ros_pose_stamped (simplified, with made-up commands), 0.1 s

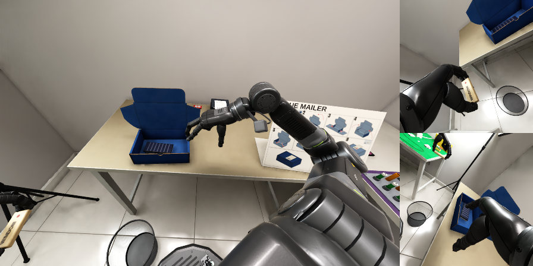R 359 -261 987, 13 16 -98, 62 76 21, 96, tips 15 -12 123, 23 101 126, 6 107 125, -10 40 66, -22 39 60. L 397 234 946, 4 -2 -100, -93 37 -5, 66, tips 16 -4 125, 23 -86 126, 7 -85 125, -11 -43 56, -22 -41 51. Base. Head -35 38. Camera 114 -49 1319, 58 -45 -68, -56 -82 6
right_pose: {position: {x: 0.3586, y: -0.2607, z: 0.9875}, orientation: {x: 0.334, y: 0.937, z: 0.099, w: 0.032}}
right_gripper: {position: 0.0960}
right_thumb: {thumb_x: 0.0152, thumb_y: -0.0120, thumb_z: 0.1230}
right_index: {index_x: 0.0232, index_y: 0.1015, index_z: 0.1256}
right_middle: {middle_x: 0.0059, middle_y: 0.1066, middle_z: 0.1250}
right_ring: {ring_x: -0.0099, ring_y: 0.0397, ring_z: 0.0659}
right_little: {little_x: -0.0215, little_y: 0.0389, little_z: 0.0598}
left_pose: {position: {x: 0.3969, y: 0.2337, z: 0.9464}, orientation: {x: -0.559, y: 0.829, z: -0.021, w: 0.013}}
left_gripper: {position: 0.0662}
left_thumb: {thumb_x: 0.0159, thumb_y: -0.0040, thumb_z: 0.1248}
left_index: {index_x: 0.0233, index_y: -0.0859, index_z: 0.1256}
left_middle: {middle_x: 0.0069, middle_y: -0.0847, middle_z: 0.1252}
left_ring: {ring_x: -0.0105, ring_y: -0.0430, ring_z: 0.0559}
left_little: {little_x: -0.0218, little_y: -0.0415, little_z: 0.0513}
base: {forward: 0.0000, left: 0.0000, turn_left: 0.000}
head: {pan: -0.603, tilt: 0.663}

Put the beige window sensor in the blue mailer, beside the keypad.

right_pose: {position: {x: 0.3779, y: -0.2897, z: 0.9588}, orientation: {x: 0.412, y: 0.907, z: 0.086, w: 0.037}}
right_thumb: {thumb_x: 0.0155, thumb_y: -0.0113, thumb_z: 0.1234}
right_index: {index_x: 0.0226, index_y: 0.1050, index_z: 0.1248}
right_middle: {middle_x: 0.0059, middle_y: 0.1067, middle_z: 0.1250}
right_ring: {ring_x: -0.0100, ring_y: 0.0400, ring_z: 0.0654}
right_little: {little_x: -0.0214, little_y: 0.0397, little_z: 0.0591}
left_pose: {position: {x: 0.4147, y: 0.1828, z: 0.9457}, orientation: {x: -0.561, y: 0.827, z: -0.023, w: 0.014}}
left_gripper: {position: 0.0508}
left_thumb: {thumb_x: 0.0162, thumb_y: -0.0326, thumb_z: 0.1223}
left_index: {index_x: 0.0223, index_y: -0.0778, index_z: 0.1256}
left_middle: {middle_x: 0.0065, middle_y: -0.0661, middle_z: 0.1212}
left_ring: {ring_x: -0.0108, ring_y: -0.0433, ring_z: 0.0554}
left_little: {little_x: -0.0214, little_y: -0.0414, little_z: 0.0514}
base: {forward: 0.0000, left: -0.0002, turn_left: 0.000}
